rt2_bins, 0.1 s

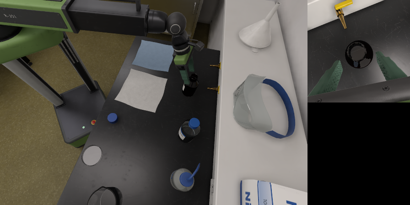R 611 657 132, 33 24 -91, 60 -80 0, 72. Camera 907 277 696, -40 25 -88, 51 86 1

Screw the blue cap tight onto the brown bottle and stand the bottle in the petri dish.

0 130 130 128 128 128 128 88
